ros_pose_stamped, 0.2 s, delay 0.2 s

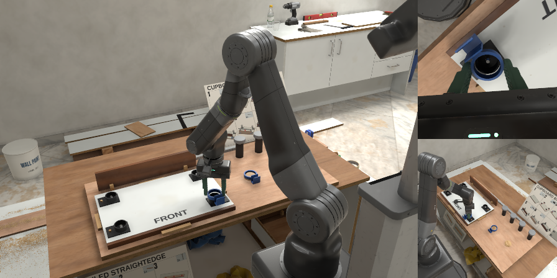R 451 113 897, 0 0 -100, 53 85 0, 51. Base. Camera -508 520 1671, 81 -33 -48, -39 -92 -3
pose: {position: {x: 0.4511, y: 0.1131, z: 0.8968}, orientation: {x: -0.277, y: -0.961, z: 0.001, w: 0.002}}
gripper: {position: 0.0508}
base: {forward: 0.0000, left: 0.0000, turn_left: 0.000}

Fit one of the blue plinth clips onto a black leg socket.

pose: {position: {x: 0.4512, y: 0.1130, z: 0.8871}, orientation: {x: -0.279, y: -0.960, z: 0.001, w: 0.002}}
gripper: {position: 0.0428}
